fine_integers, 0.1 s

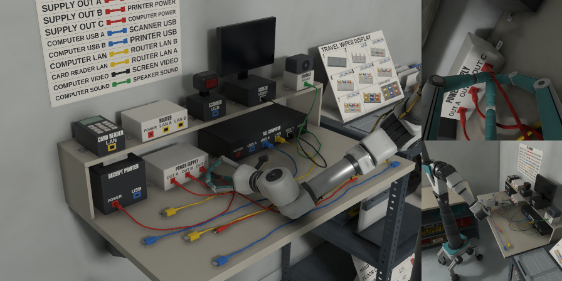R 624 -390 878, 85 -45 -28, -24 13 -96, 1, tips 0 -8 200, 2 6 199, -6 1 199. Base. Camera 107 860 1621, 35 -84 -42, -93 -38 -1
62435,-39023,87836,-10867,18089,-13562,58,0,-751,19963,189,587,19862,-626,131,19868,0,0,0

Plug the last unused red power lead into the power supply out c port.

62778,-39331,87779,-10866,18112,-13577,952,0,-1951,19963,1189,787,19762,-1326,731,19968,13,5,0
